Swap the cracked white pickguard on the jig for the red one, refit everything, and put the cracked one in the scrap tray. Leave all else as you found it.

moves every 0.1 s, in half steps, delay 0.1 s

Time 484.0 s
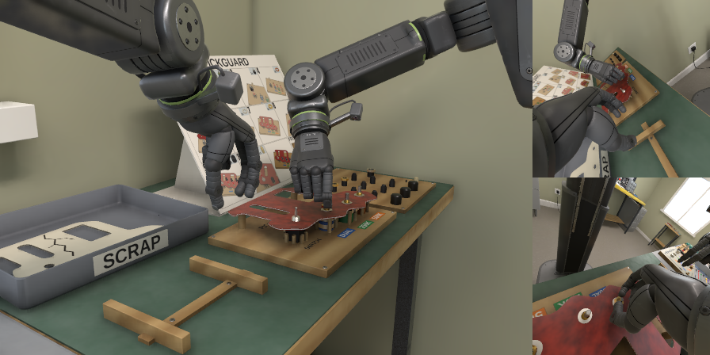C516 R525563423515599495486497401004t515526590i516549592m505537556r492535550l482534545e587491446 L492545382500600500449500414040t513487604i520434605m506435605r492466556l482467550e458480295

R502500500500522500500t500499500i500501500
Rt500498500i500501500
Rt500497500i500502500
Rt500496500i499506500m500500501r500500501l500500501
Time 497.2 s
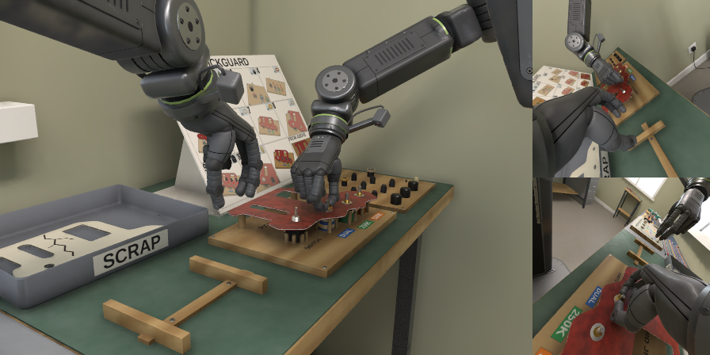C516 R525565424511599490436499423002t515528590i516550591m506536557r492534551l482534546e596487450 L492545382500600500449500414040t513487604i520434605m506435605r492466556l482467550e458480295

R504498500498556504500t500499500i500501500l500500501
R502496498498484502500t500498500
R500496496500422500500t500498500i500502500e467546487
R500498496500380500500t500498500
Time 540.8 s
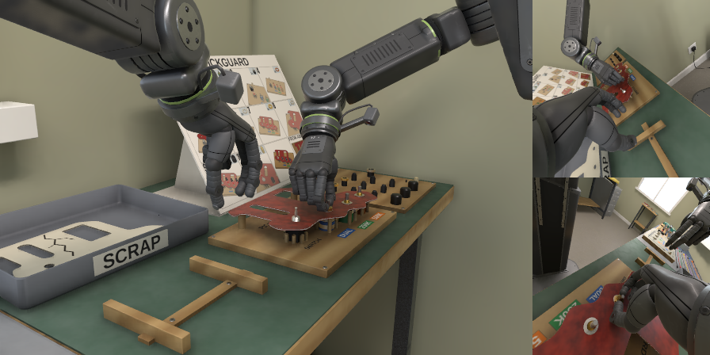C516 R525564423513599491452499412003t515527590i516550590m506536560r491533553l482533548e594488449 L492545382500600500449500414040t513487604i520434605m506435605r492466556l482467550e458479295

R504498500496584504500t500499500i500500501m500500502r500500501l500500501
R502498498496520504500t500498500i500501500
R500496496498452502500t500497501i500501500e481530492
R500496496500400500500i500502500
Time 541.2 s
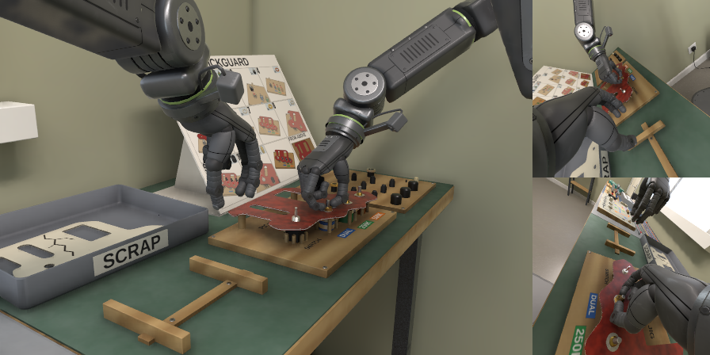C516 R525564423507599485415498448004t514527589i516551591m506536561r492534554l482533548e602481452 L492545382500600500449500414040t513487604i520434605m506435605r492466556l482467550e458479295

R498496496500370502500i499503500r500500501l500500501e407546468
R499498494498356502500m500500501
R501498494498352502500i499502500r500500501e373524445
R503498494498376500500t500503500i500498501r500500501l501500501
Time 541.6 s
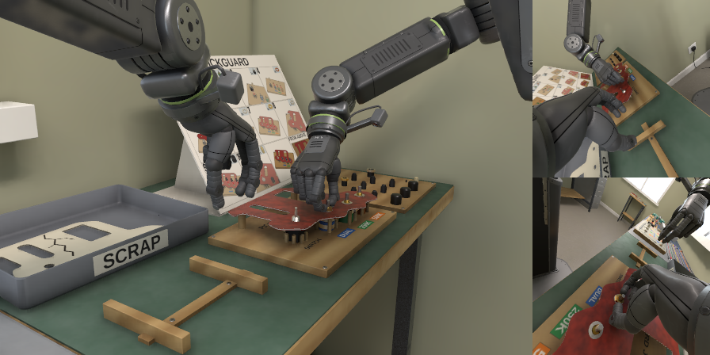C516 R525565424513599492457498410008t514524590i515554591m506536562r492534554l482533549e593488448 L492545382500600500449500414040t513487604i520434605m506435605r492466556l482467550e458479295

R502496496500418500500t500503499i500498500l501500500
R502496498500482498500t500502500i500499500e475496487
R502496500500550498500t501500500i500499500
R504498502500602498500t501503499i501496499m500500499r500500499l500500499e580484541
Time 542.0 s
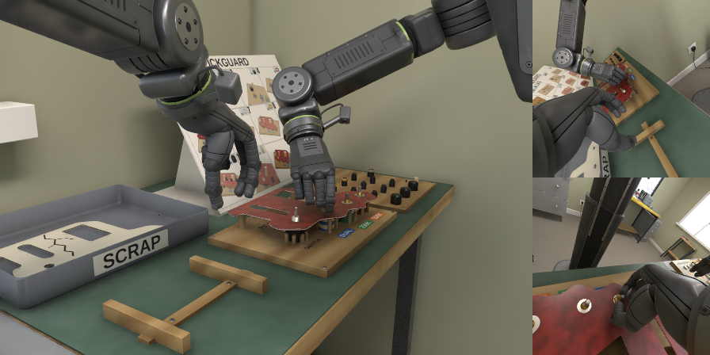C516 R525564423515599498508497400005t514526590i515553591m506536562r492534555l482533550e580490442 L492545382500600500449500414040t513487604i520434605m506435605r492466556l482467550e458479295

R506498503500630500500m500500498r500500498l500500498
R506498503500644500500m500500497r500500498e616468546
R506498503500648500500t501503499i500497499r500500498l500500498e599450538
R506498501498626502500t501501500i500499500m500500499r500500499l500500499
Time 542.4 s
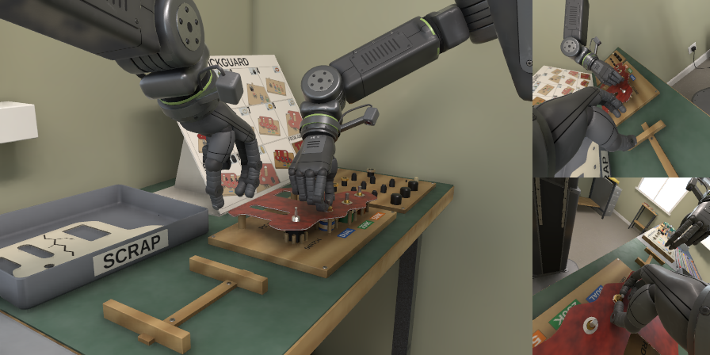C516 R525564424513599491452499412004t514527590i516551591m506536560r492533554l482533548e593487449 L492545382500600500449500414040t513487604i520434605m506435605r492466556l482467550e458479295

R504498500498584504500t500499500i500501500m500500502r500500501l500500501
R502498498496520504500t500498500i500501500
R500496496498452502500t500498501i500502500e483532492
R500496496500400502500i500503500r500500501
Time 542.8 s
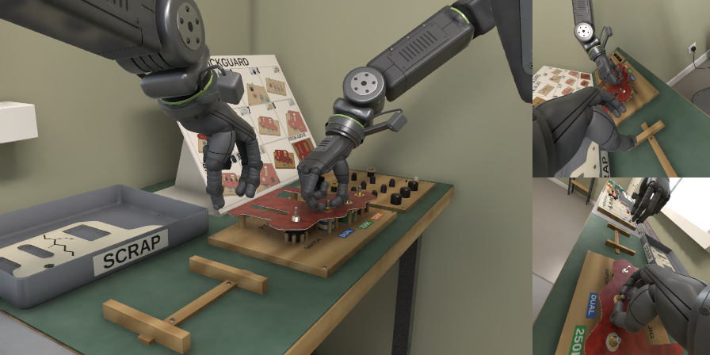C516 R525564423507599486415498448004t514527589i515551591m506536561r492533554l482533548e601480452 L492545382500600500449500414040t513487604i520434605m506435605r492466556l482467550e458480295

R500496496500370502500l500500501e415548467
R501498494498358502500t500499500i499502500m500500501r500500501
R501500494498352500500i499501501e373528443
R501498494498376500500t500502500i500498501
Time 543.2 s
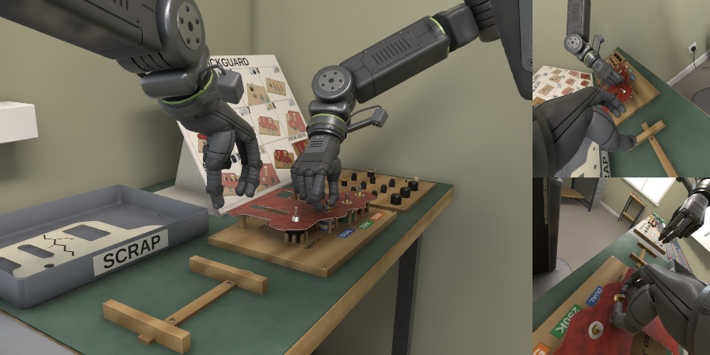C516 R525564424513599492457498410007t514525590i515554591m506536562r492533555l482533549e592487448 L492545382500600500449500414040t513487604i520434605m506435605r492466556l482467550e458479295

R502498496498418500500t500504499i500498499
R502496498500482500500t500502500i500498500
R504496500500550498500t501500500i500499500e534494520
R504496502502600498500t501502499i501496499m500500499r500501499l501500499
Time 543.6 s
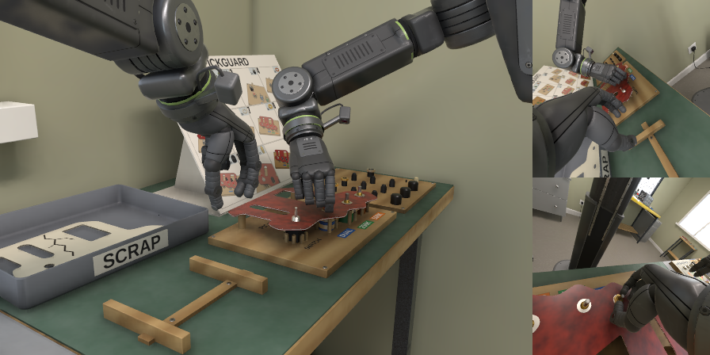C516 R525564423515599498508497400005t514527590i515553591m506536562r492533555l482533549e580490442 L492545382500600500449500414040t513487604i520434605m506435605r492466556l482467550e458479295

R506496503500630498500m500500498r500500498l501500498
R506498503500644500500t500503499m500500497r500500498e614470546
R506500503498650502500i500497499r500500498
R506500503498626502500t500502500i500499500m500500499r500500499
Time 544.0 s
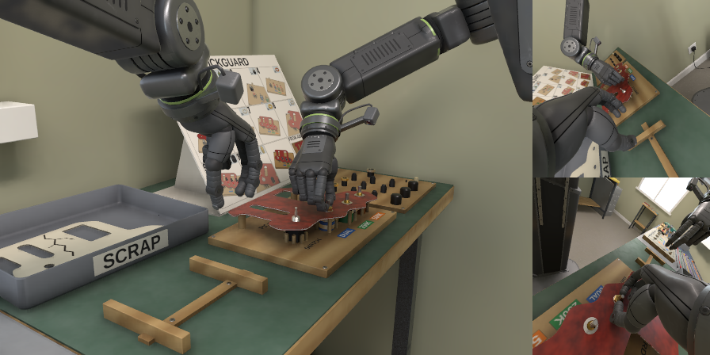C516 R525564423513599492453499412004t514527590i516551591m506536560r492534553l483533548e593487449 L492545382500600500449500414040t513487604i520434605m506435605r492466556l482467550e458479295

R504498500496584504500t500499500i500501500m500500502r500500501l500500501
Rt500498500i500501500
Rt500497500i500502500
Rt500496500i499505500
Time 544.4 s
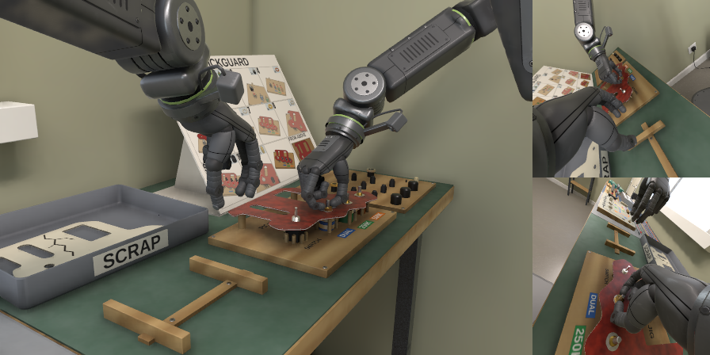C516 R525564424507599486415498447004t514527590i515551591m506536560r492533553l482533548e602481452 L492545382500600500449500414040t513487604i520434605m506435605r492466556l482467550e458479295

Rt500497501m500500501r500500501l500500501
Ri499503501
Rt500499501r500500501l500500501
hold
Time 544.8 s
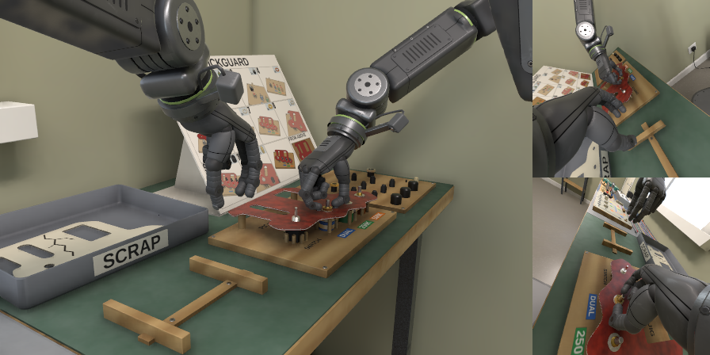C516 R525564423505599484413497451011t514523590i514556592m506536562r492534555l482533549e603481452 L492545382500600500449500414040t513487604i520434605m506435605r492466556l482467550e458479295

R502500500500492500500t501500500i500499500e494504497
R502500498500476500500
R502500498500460500500t500501500
R502500496500450500500
R502498498500456500500t500505500i501495500
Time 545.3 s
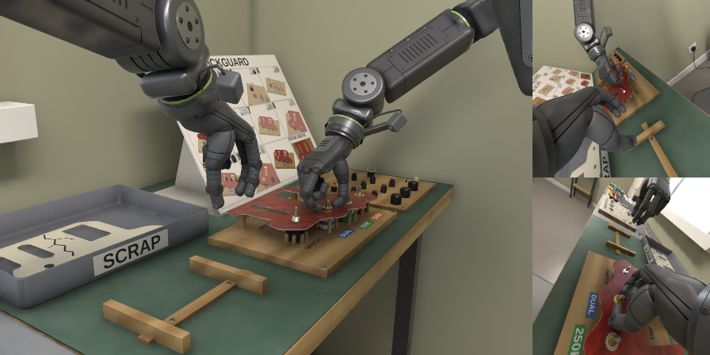C516 R525564423507599485418497443010t515523590i514556592m506536562r492534555l482533550e602482452 L492545382500600500449500414040t513487604i520434605m506435605r492466556l482467550e458479295

R500498498500470500500
Ri500495500
Ri500495500
Rt500497500i501495500
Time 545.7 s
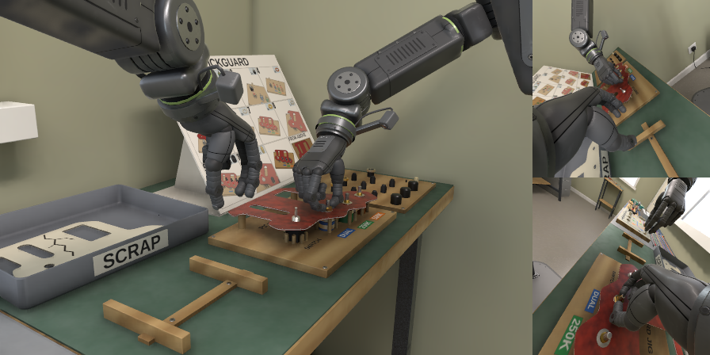C516 R525564423510599487430497429004t515527591i515551592m506536562r492534555l482533550e600486451 L492545382500600500449500414040t513487604i520434605m506435605r492466556l482467550e458478295

Rt500501498i501497498
Rt501503498i501497497m500501498r500501498l500500499
R504500500t500505498i500496497m500500498r500500498l500500498
Ri500495498m500500498r500500498
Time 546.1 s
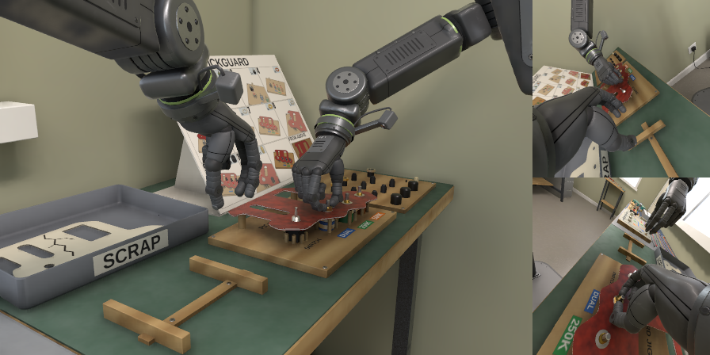C516 R525564423510599487431497428004t515526590i516549592m506536562r492534555l482533550e599486451 L492545382500600500449500414040t513487604i520434605m506435605r492466556l482467550e458478295

Ri501494498m500500498r500500498l500501498e512526499
Rt501505498m500500498e523548496
Rt501506498i502493497m500500497r500501498l500501498e533570491
Rt501508497i502492496e532578485
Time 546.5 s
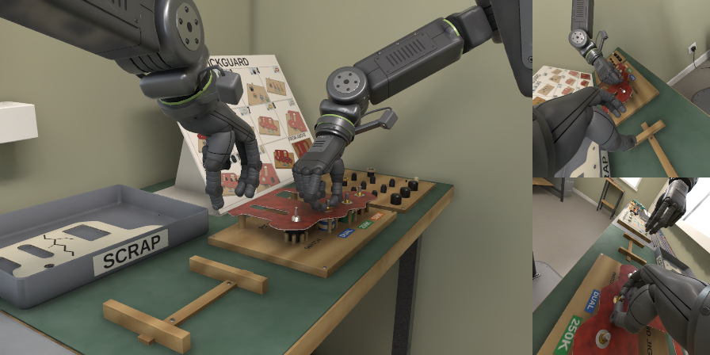C516 R525564423510599487431497428004t514526590i515549592m506537559r492534552l482533547e601488450 L492545382500600500449500414040t513487604i520434605m506435605r492466556l482467550e458479295

R504500500500502500500e532582479
R504500502502518500500t501509496i501491495m500501498r499501498l500500499e538568482
R506500503502536500500
R506498499500552500500t501510495i500489494m500500498r500501498l500501498
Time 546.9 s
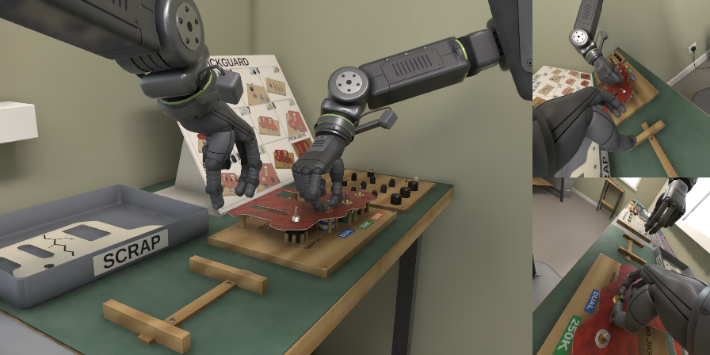C516 R525564423510599487430497429003t515527590i517549592m506537556r492535550l482534545e606500448 L492545382500600500449500414040t513487604i520434605m506435605r492466556l482467550e458479295

R507498495500558502500
R508500503500562502500t502511495i501488493m500500498r500500498
R507504515500562502500e540488506
R509504511500564500500e536486506
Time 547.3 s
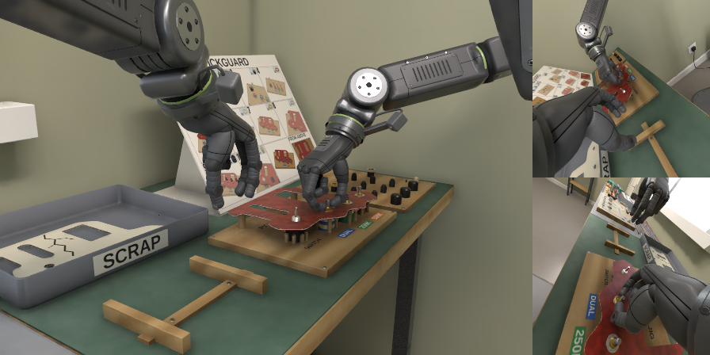C516 R525564423506599485413498451003t513527590i515549592m506537554r492536548l482535544e613501448 L492545382500600500449500414040t513487604i520434605m506435605r492466556l482467550e458479295

R512502503500564500500
R510502497498564500500
R506502497498562502500
R504502496498546502500
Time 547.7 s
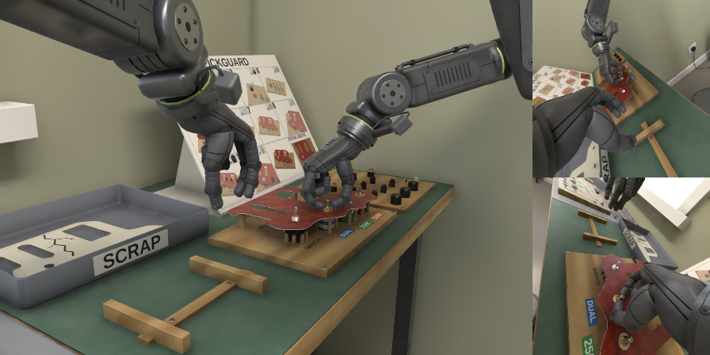C516 R525564424501599485402499483003t515528590i515550592m506537553r491536547l481535543e618500449 L492545381500600500449500414040t513487604i520434605m506435605r492466556l482467550e458479295

Rt501508496i502489494l500500499
Rt501503499i501496498l500500499
Rt501500500i500501500l500500501
R504502498500502500500t501499500l500500501
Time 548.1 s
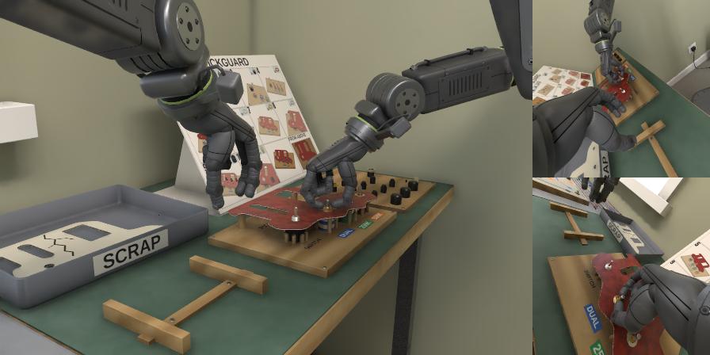C516 R525564424498599484400498502003t514528590i515550592m506537553r491536547l481535543e620503448 L492545382500600500449500414040t513487604i520434605m506435605r492466556l482467550e458479295

Rt500497500i499502500
R502500498t500496500i500503500
Rt499494501i499506500m500500501r500500501
Rt500497500i499507499m500499505r500500503l501499503
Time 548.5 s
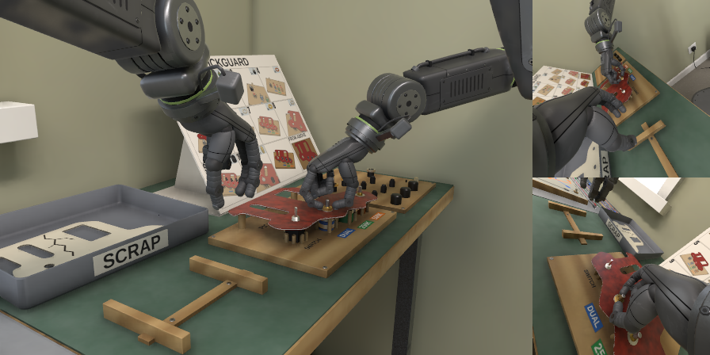C516 R526565424497599484400498503006t515526590i515552592m506537553r491536547l481535544e621503448 L492545382500600500449500414040t513487604i520434605m506435605r492466556l482467550e458479295

Ri500504499m500499506r500499503l500500503
Ri500501500m500499506r500499505l501498504
Ri500499500m499500504r500499504l500499502
Rm499501503r500499504
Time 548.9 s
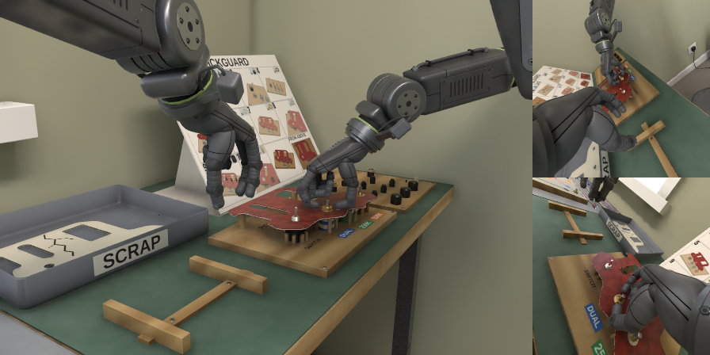C516 R526565424497599484400498503012t515522590i514558591m506536558r492535550l481535546e620503448 L492545382500600500449500414040t513487604i520434605m506435605r492466556l482467550e458479295

Rl500500501
hold
Rr500500501l501500501
Rl501500501
hold
R502498498500496500500t500501500i500498500l500500501
R500498498500472500500t500502500i501497499
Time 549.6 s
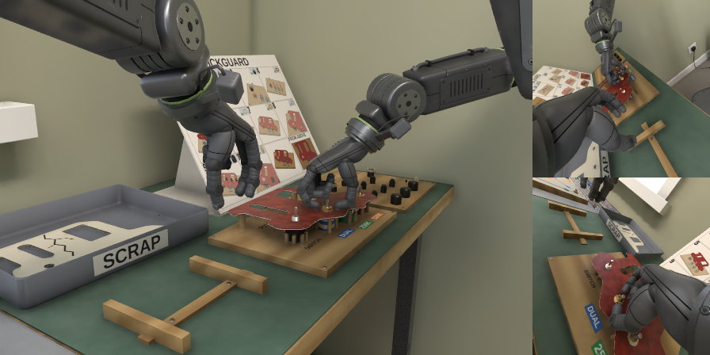C516 R525565424497599484400498503012t515522590i514557592m505537562r492534555l482533549e620503448 L492545382500600500449500414040t513487604i520434605m506435605r492466556l482467550e458479295

R496496500500442500500t500501500i500499500
R496496500500416500500t500503499i501497499
R498496498500402502500t500500501i500500501
R498496496500396502500
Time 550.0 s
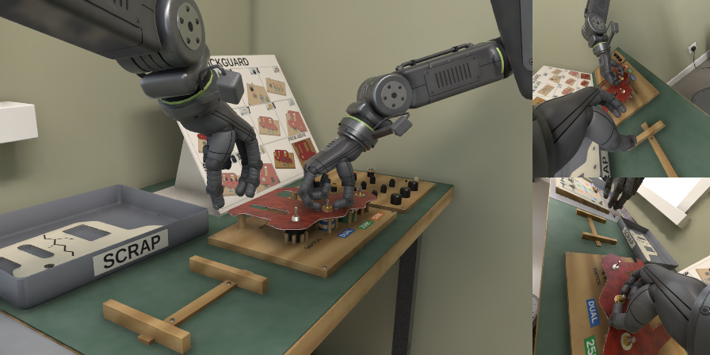C516 R525565424502599484402499480009t515524590i515555591m505537562r492534555l482533550e617499449 L492545382500600500449500414040t513487604i520434605m506435605r492466556l482467550e458479295

R498494496498394504500
R500496496498394504500t500499500
R500496496498396504500t500501500i500497500
R500498496498422502500t500505500i500494500
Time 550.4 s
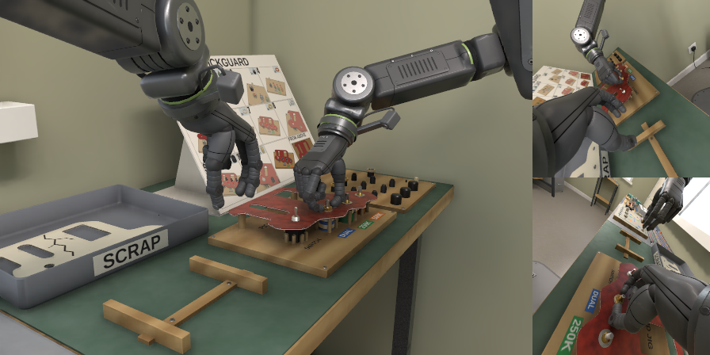C516 R525565424510599487426499432010t515524591i515555592m505537562r492534555l482533550e607500448 L492545382500600500449500414040t513487604i520434605m506435605r492466556l482467550e458479295

R500498496498452502500
Ri501494500
Rt499497499i500499499
Rt500502497i501496497r500500499
